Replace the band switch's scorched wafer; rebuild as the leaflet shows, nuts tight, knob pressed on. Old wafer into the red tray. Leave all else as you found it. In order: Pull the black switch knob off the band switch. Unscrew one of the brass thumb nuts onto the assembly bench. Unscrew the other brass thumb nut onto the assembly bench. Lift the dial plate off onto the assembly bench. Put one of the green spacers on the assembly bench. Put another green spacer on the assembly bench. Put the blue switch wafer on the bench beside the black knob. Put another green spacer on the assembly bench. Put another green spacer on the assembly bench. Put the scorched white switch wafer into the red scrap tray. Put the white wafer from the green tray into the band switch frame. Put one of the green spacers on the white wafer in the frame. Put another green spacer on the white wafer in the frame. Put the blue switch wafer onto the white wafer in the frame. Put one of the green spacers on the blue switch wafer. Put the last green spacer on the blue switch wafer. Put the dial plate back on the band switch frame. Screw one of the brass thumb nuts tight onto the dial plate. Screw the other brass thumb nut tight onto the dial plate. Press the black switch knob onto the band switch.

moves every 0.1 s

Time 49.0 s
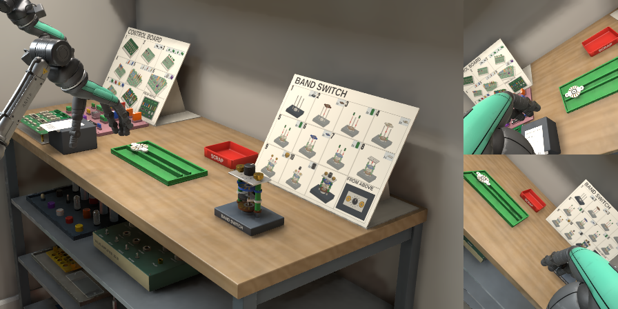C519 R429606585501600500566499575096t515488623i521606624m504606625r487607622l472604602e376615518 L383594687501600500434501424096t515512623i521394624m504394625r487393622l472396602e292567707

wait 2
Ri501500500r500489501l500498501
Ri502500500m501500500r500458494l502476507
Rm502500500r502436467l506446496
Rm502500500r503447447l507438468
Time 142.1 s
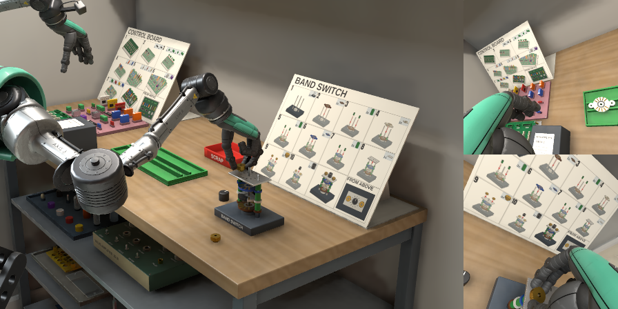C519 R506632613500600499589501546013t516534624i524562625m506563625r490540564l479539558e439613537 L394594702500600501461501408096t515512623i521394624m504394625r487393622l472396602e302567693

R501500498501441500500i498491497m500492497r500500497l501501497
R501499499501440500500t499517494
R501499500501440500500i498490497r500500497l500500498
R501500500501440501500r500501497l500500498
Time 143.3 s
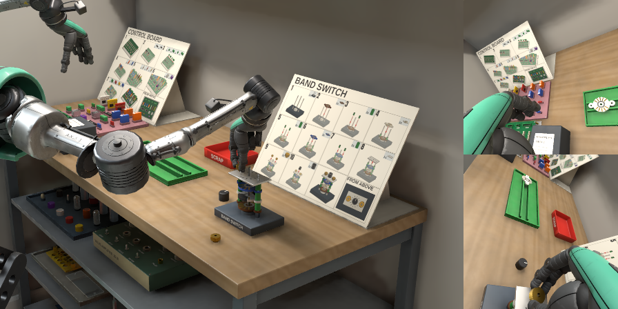C519 R506632612500600500477500597013t515533624i524561625m506562625r490542556l478542551e448607547 L395594702500600501461501408096t515512623i521394624m504394625r487393622l472396602e302567693

R500500500500505500500t501500500i501500500m500501500l500499500
R500500501499522500500t501499500i500501500m500501500r500499500
R499500501499543500500t500499500i500502500m500502500
R499499500500556500500t500499500i500503500m500503500e475517473
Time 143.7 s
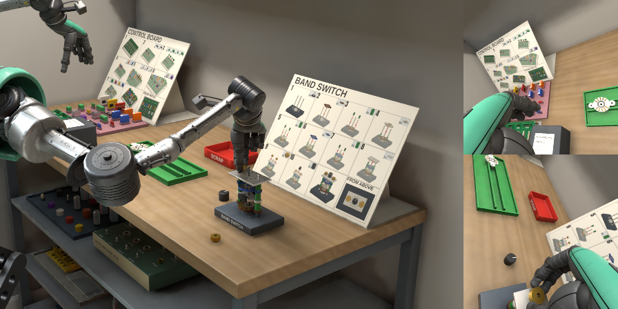C519 R507632613500600499518501598018t516531624i525563625m506564625r490541556l478541551e444612543 L395594702500600501461501408096t515512623i521394624m504394625r487393622l472396602e302567693

R499499500500559499500t500496500i500505500m500505500r500500501l501500501
R499499501500560499500r500499502l501499503
R499500502500560500500t499502500i499498500m500498500r500499510l501498508
R500500502500559500500t499505500i499495500m500495500
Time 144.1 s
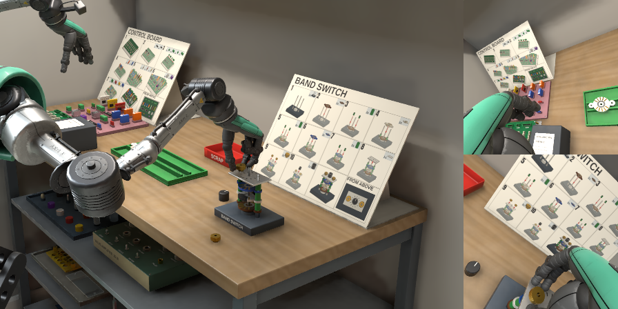C519 R506632613500600499580500559024t516528625i524566625m506568625r490540560l478539554e438614536 L394594702500600501461501408096t515512623i521394624m504394625r487393622l472396602e302567693

R501500501500558500500e514493513
R501500501500539499500i500497500m500495500
R500499500499514500500t501506498m500498499r500501500
R499500499499482501500t503514496i499496499m500496498r500500497l501501498
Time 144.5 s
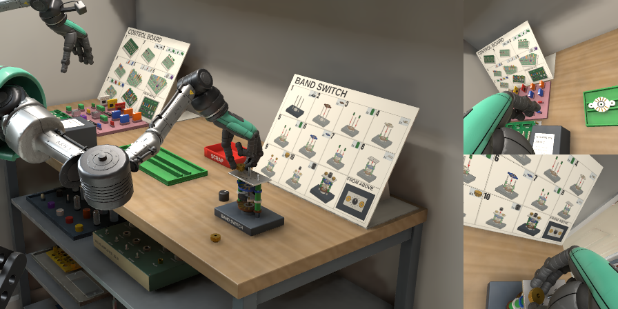C519 R506632613500600500599500512016t514532624i524562626m506563625r490540566l479539559e442612539 L395594702500600501461501408096t515512623i521394624m504394625r487393622l472396602e302567693

R499500499500457501500t503515495i499495498
R500500499500444500500t502513496i499494498m500496498r500500497l501500497
R501499499501441500500t501513496i499493498m500495498r500500497l501500497
R501499500501440500500t501514495i498491497m500494497r500500497e506498506
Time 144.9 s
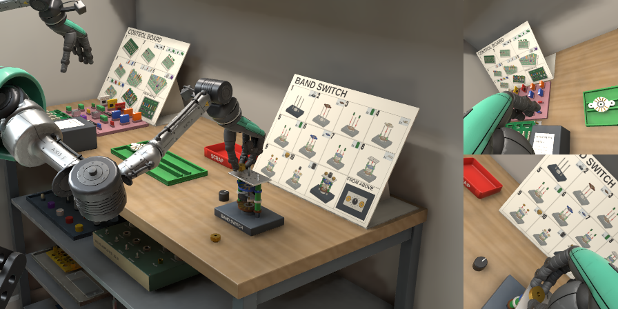C519 R506632612499600500562501579013t516534624i524562625m506562624r490540562l479539556e438617537 L394594702500600501461501408096t515512623i521394624m504394625r487393622l472396602e302567693

R501499500501440500500t501515494m500493497r500500497l500500498
R500500500500440500500t500516494m500494498r500500497l500500498
R500500500500442500500t500514496i499493498m500495499
R500499500501461500500t500506498i500497499m500498499r500501500l501500500
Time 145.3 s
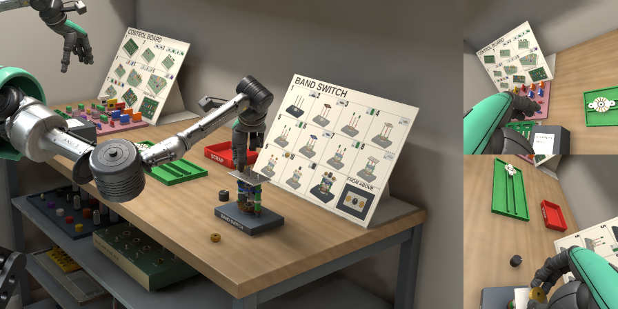C519 R507632612500600500485500599013t516534624i524562625m506562624r491540559l479539553e446611545 L395594702500600501461501408096t515512623i521394624m504394625r487393622l472396602e302567693

R500499500501487500500t500499500i500501500m500501500r500500502l500500501
R499499500500518499500m500502500e491509489
R498499500499543499500t500499500i500502500m500502500l500500501
R498500500499556500500t500499500i500502500m500503500
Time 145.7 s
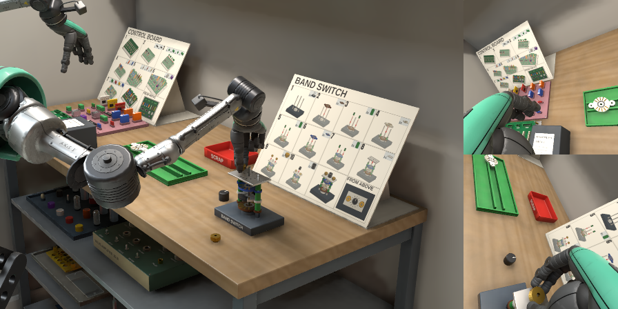C519 R507632612500600499519501598018t516531624i524564625m506564624r491540561l479539555e444613543 L394594702500600501461501408096t515512623i521394624m504394625r487393622l472396602e302567693

R499499501500559500500t501498500i500503500m500504500e479512479
R499499501500560500500
R499500501500560500500t499501500i500499500m501500501r499501505l500500505
R500500501500559499500t498503500i500495500m500497501
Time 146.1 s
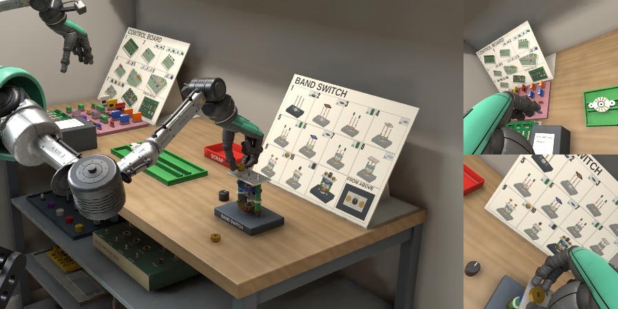C519 R506632613500600499581501559022t517530624i524566625m506567625r491540562l479539556e438616537 L394594702500600501461501408096t515512623i521394624m504394625r487393622l472396602e302567693

R501500502500558499500e514484510
R501500501500539500500m500495500r500500501l500500501
R500500500499513500500t501504499i499499499m500498499
R500501499499482501500t502512497i499496499m500496498r500500497l500500497
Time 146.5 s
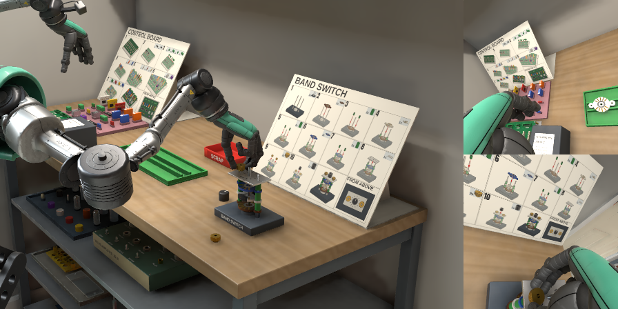C519 R506632613501600500599499512016t514532624i524562625m506563625r490540566l478539560e442612539 L395594702500600501461501408096t515512623i521394624m504394625r487393622l472396602e302567693

R499500499499457501500t503518494i498493498m500494497l501500497
R499500499500444501500t502517494i499492497m500493497r500500497e489512492
R500500499501441500500t501517494i499491497m500492497r500500497l501501497
R501499499501440500500t500516495
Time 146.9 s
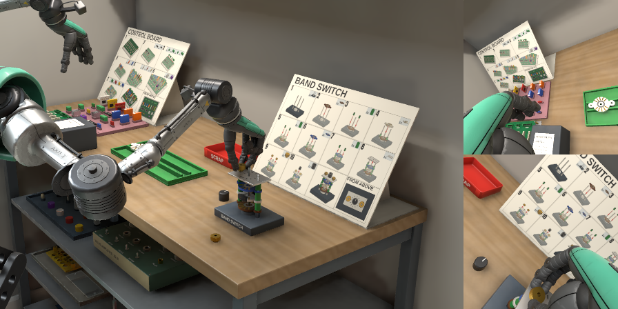C519 R506632612500600499562501579013t516534624i524561625m506563625r490540562l479540556e438616537 L395594702500600501461501408096t515512623i521394624m504394625r487393622l472396602e302567693

R501499499501440500500r500500497
R501500499501440500500r500500497l500500498e521483520
R501500500501442500500t500514496i498493498m500494498
R500499500501461500500t500506498i499497499m500497499r500501500l500500499
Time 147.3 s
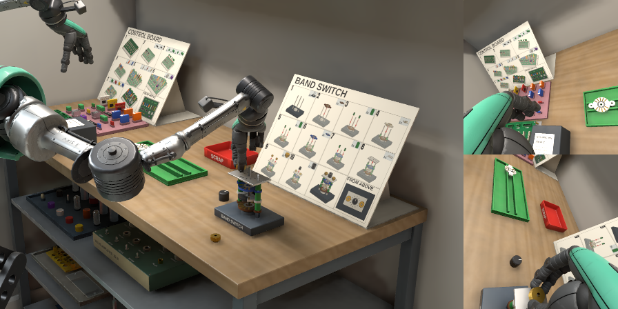C519 R507632612500600500484500599013t516534624i524561625m506562625r490540559l479540553e446610545 L394594702500600501461501408096t515512623i521394624m504394625r487393622l472396602e302567693

R500499500500487500500t500499500i500501500m500501500r500500502l500500501
R499500500499518500500
R499500500499543500500t500499500i500502500m500502500e480517477
R499500500500556499500t500499500i500502500m500503500
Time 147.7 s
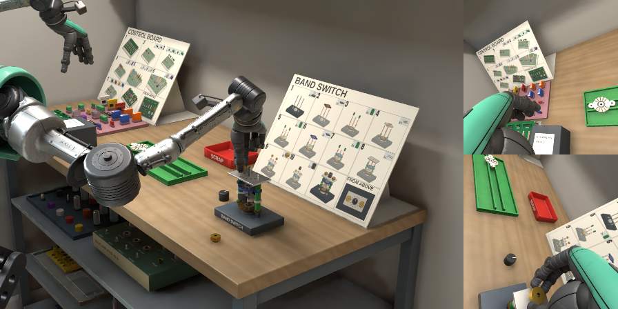C519 R507632612500600499518501598018t515531624i524563625m506564625r490540561l478540554e444612543 L395594702500600501461501408096t515512623i521394624m504394625r487393622l472396602e302567693

R499499500500559499500t501497500i500504500m500504500
R499499502500560500500m500502500
R499499502500560500500t499502500i500499500m500499500r500500505l501499505
R500500502500559500500i500496500m500496500
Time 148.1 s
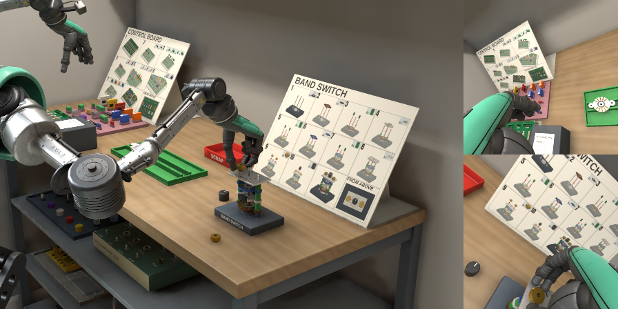C519 R506632613500600500586500551020t515530624i524565625m506566625r490540563l479539557e438615536 L394594702500600501461501408096t515512623i521394624m504394625r487393622l472396602e302567693

R500500501500558500500e514484510
R501500501499539499500t500502500i499496500m500496500
R500500500499514499500t501505499i499499500m500499500
R500500499499482501500t502512496i499496498m500496498r500500497l500500498
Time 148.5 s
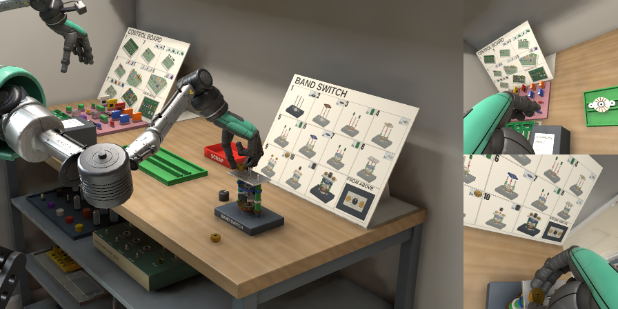C519 R506632613501600500599499512016t514532625i523562625m506564625r490540566l479539559e442611539 L395594702500600501461501408096t515512623i521394624m504394625r487393622l472396602e302567693

R499500499500457501500t502517494i499494498m500495497
R500500499500444501500t502516494m500493497l501500497e489510491
R500499499501441500500t500516494i499493497r500500497l501501497
R501499499501440500500t500515495i499492497r500500497
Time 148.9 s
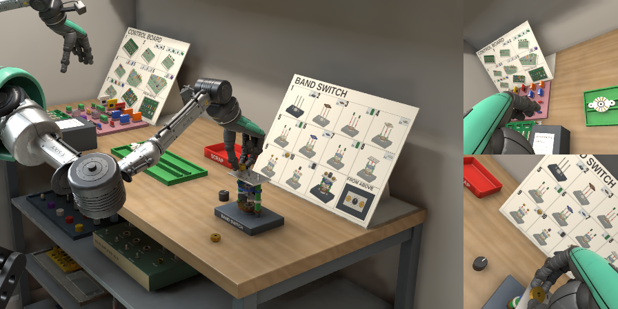C519 R506632612500600499562501578013t516534624i524561625m506564625r490540562l479540556e438615536 L394594702500600501461501408096t515512623i521394624m504394625r487393622l472396602e302567693

R501499499501440500500l500500498
R501499500501440500500r500500497l500500498
R501500500501442500500t499513496i499494499m500494498
R501499500501461500500t500506498i499498499m500498499r500500499l500501500
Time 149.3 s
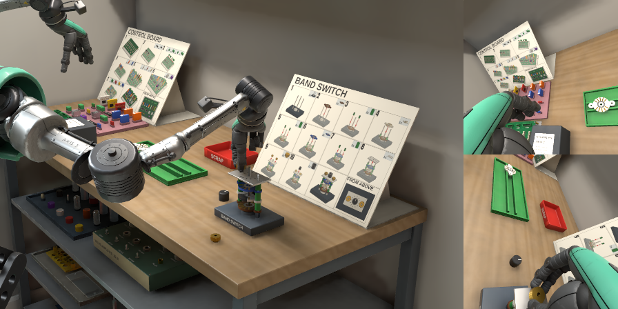C519 R507632612500600500485500599013t516534624i524561625m506563625r490540559l479540553e446610545 L395594702500600501461501408096t515512623i521394624m504394625r487393622l472396602e302567693

R500499500500487500500t500499500i500501500m500501500r500500502l500500501e506490506
R499500500499518500500i500501500r500500502
R499500500499543500500t500499500i500502500m500502500
R499500500500556500500t500499500i500502500m500503500
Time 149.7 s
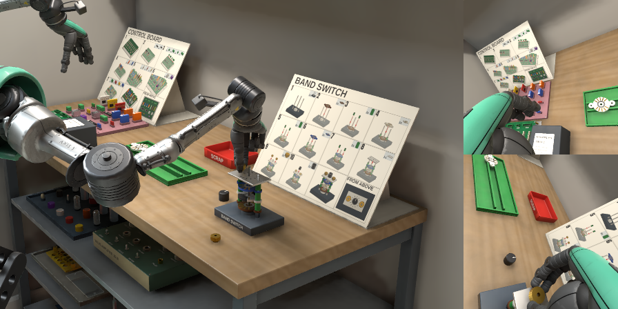C519 R507632612500600499508501600017t516532624i524563625m506564625r491540561l479540555e444612542 L395594702500600501461501408096t515512623i521394624m504394625r487393622l472396602e302567693

R499499501500559500500t500498500i500503500e479510478
R499499502500559500500m500501500
R499499502500559500500t499501501i500500501m500499501r499500505l500499505
R499500501500560500500t499503500i500497500m500496500
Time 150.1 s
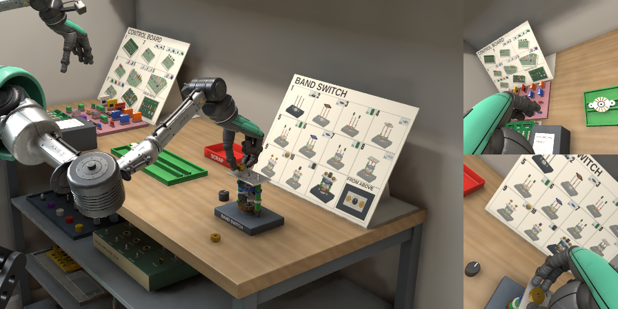C519 R506632613500600500586500551021t515530625i524565625m506566625r490540563l479539557e438614536 L394594702500600501461501408096t515512623i521394624m504394625r487393622l472396602e302567693

R500500501499558500500i500496500m500496500
R501500501499539499500i500496500m500495500
R501500500499514499500t501506498i499498499m500498499
R500500499500482501500t502514496i499496499m500496498r500500497l501501498e493502492
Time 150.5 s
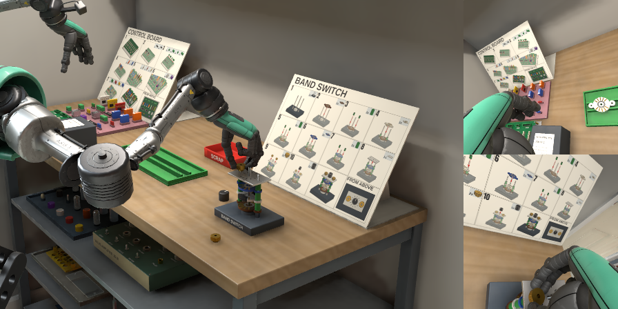C519 R507632613501600500599499512015t515532624i524561625m506563625r490540566l478539559e442611539 L395594702500600501461501408096t515512623i521394624m504394625r487393622l472396602e302567693

R499500499500457501500t503520493i498494497m499493496
R500500498500444500500i499494498l501501497
R501499499500440500500t500517494i499493497r500500497l501500498
R501499499501440500500t499516495i499492498l501500498
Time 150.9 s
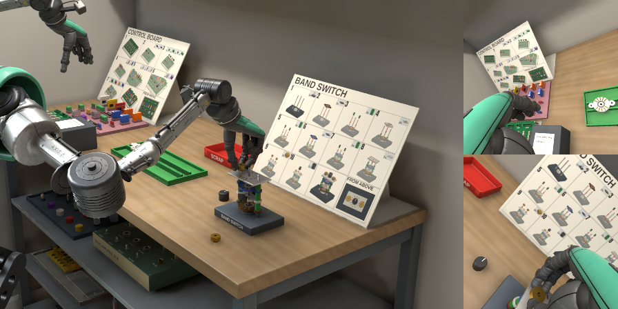C519 R506632613500600499570501571013t517535624i523562625m506563624r490540563l479540557e438614536 L394594702500600501461501408096t515512623i521394624m504394625r487393622l472396602e302567693

R501499499501440500500r500500497l500500498
R501499499501440501500t498516495r500501497l500500498e522483521
R501500500501441501500
R501499500501458500500r500501497l500501498
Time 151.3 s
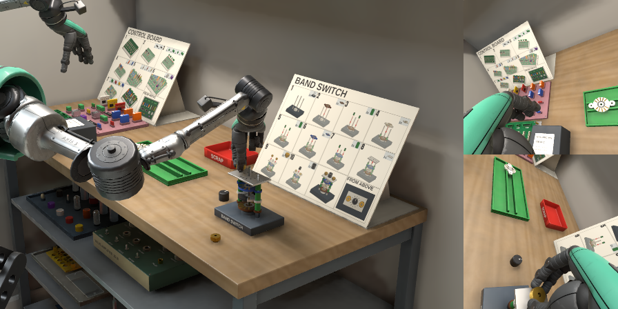C519 R506632612500600499485501599013t516534624i523561625m506563624r490541559l479540554e446609544 L394594702500600501461501408096t515512623i521394624m504394625r487393622l472396602e302567693

R501499500501481500500
hold
Rt498516494r500501498l500501498
Rt498514495i499494498m500494498r500501499
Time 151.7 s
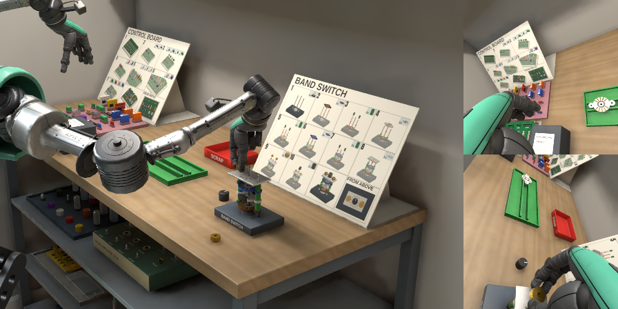C519 R507632612500600500477500597013t516535624i523562625m506563624r490541557l478541552e448607547 L394594702500600501461501408096t515512623i521394624m504394625r487393622l472396602e302567693

R500499500500501500500t499506498i500497499m500497499l500500499
R500499500500505500500t501500500i500501500m500500499r500499501l500499501
R500500501500522500500t500499500i500501500m500501500
R499500501500543500500t500498500i500502500m500502500e480518477
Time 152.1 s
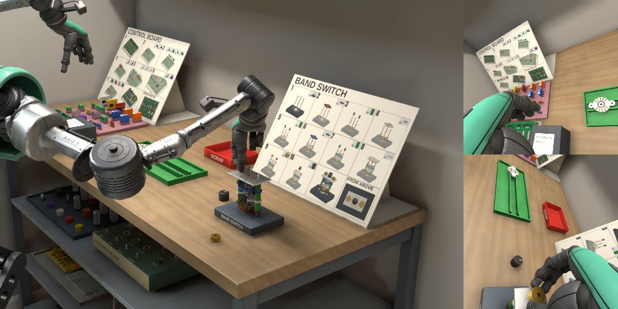C519 R507632612500600499490501599016t516533624i524563625m506564624r490541557l478541552e447609545 L395594702500600501461501408096t515512623i521394624m504394625r487393622l472396602e302567693

R499500500500556500500t500498500i500502500m500503500
R499499500500559499500t501497500i500504500m500504500
R499498501500559499500m500501500
R499500502500559500500t499502500i500499500m501500501r500500508l501499507e495495493
